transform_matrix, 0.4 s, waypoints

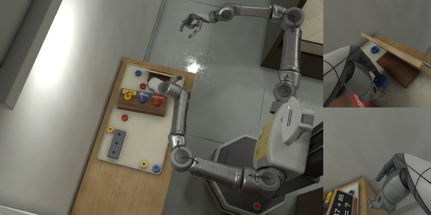R 664 -425 990, 35 74 -58, 90 -43 0, 27, tips 14 21 134, 16 81 136, 7 47 80, -11 44 71. L 723 -144 822, -5 -18 -98, -97 26 0, 17, tips 15 -27 134, 16 -72 135, 7 -47 75, -11 -43 67. Camera 484 617 2517, 10 -36 -93, -95 -32 2
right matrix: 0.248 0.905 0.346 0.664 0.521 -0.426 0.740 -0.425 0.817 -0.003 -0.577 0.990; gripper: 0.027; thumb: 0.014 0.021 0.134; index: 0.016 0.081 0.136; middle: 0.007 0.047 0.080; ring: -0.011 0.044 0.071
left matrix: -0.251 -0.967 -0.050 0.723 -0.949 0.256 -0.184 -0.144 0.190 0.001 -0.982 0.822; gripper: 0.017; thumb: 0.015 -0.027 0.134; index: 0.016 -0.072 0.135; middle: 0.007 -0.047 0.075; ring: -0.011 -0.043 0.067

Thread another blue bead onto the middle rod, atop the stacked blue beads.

right matrix: 0.247 0.905 0.347 0.664 0.521 -0.426 0.740 -0.425 0.817 -0.002 -0.577 0.990; thumb: 0.014 0.020 0.134; index: 0.016 0.080 0.135
left matrix: -0.117 -0.993 -0.024 0.730 -0.975 0.119 -0.188 -0.121 0.189 0.002 -0.982 0.904; gripper: 0.003; thumb: 0.016 -0.039 0.131; index: 0.018 -0.060 0.132; middle: 0.007 -0.047 0.070; ring: -0.011 -0.045 0.062
